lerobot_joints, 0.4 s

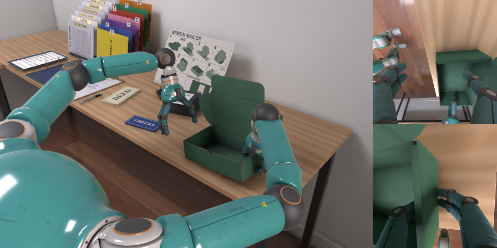R joints 104 47 -52 72 -104 86 -45, 678 -119 813, 21 17 -96, 1 -98 -17, 9, tips 0 -15 145, 12 11 145, -12 12 146. L joints 121 63 -75 74 -65 86 30, 610 155 893, -5 -33 -94, 99 -16 0, 111, tips 0 65 145, 12 -64 146, -12 -63 147. Torso joints 325. Base. Camera -106 -547 1487, 63 59 -51, 68 -73 0
{"right_j1.pos": 104.0, "right_j2.pos": 47.3, "right_j3.pos": -52.5, "right_j4.pos": 72.0, "right_j5.pos": -103.9, "right_j6.pos": 86.4, "right_j7.pos": -44.7, "right_grip.pos": 7, "right_thumb_x.pos": 0.0, "right_thumb_y.pos": -14.8, "right_thumb_z.pos": 144.9, "right_index_x.pos": 11.5, "right_index_y.pos": 11.2, "right_index_z.pos": 145.3, "right_middle_x.pos": -11.5, "right_middle_y.pos": 11.8, "right_middle_z.pos": 145.9, "left_j1.pos": 120.9, "left_j2.pos": 62.9, "left_j3.pos": -75.1, "left_j4.pos": 74.5, "left_j5.pos": -65.2, "left_j6.pos": 86.0, "left_j7.pos": 30.1, "left_grip.pos": 88, "left_thumb_x.pos": 0.0, "left_thumb_y.pos": 64.9, "left_thumb_z.pos": 145.2, "left_index_x.pos": 11.5, "left_index_y.pos": -63.6, "left_index_z.pos": 146.4, "left_middle_x.pos": -11.5, "left_middle_y.pos": -63.5, "left_middle_z.pos": 146.7, "t1.pos": 324.8, "forward.pos": 0.0, "left.pos": 0.0, "turn_left.pos": 0.0}

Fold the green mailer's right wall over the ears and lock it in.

{"right_j1.pos": 106.9, "right_j2.pos": 52.6, "right_j3.pos": -49.4, "right_j4.pos": 80.2, "right_j5.pos": -97.0, "right_j6.pos": 97.5, "right_j7.pos": -29.1, "right_grip.pos": 30, "right_thumb_x.pos": 0.0, "right_thumb_y.pos": -29.6, "right_thumb_z.pos": 144.7, "right_index_x.pos": 11.5, "right_index_y.pos": 25.1, "right_index_z.pos": 146.9, "right_middle_x.pos": -11.5, "right_middle_y.pos": 25.8, "right_middle_z.pos": 146.5, "left_j1.pos": 118.4, "left_j2.pos": 74.4, "left_j3.pos": -75.4, "left_j4.pos": 80.0, "left_j5.pos": -69.0, "left_j6.pos": 91.7, "left_j7.pos": 10.9, "left_grip.pos": 88, "left_thumb_x.pos": 0.0, "left_thumb_y.pos": 65.0, "left_thumb_z.pos": 145.2, "left_index_x.pos": 11.5, "left_index_y.pos": -63.3, "left_index_z.pos": 146.3, "left_middle_x.pos": -11.5, "left_middle_y.pos": -63.3, "left_middle_z.pos": 146.3, "t1.pos": 325.2, "forward.pos": -0.1, "left.pos": -0.1, "turn_left.pos": 0.0}
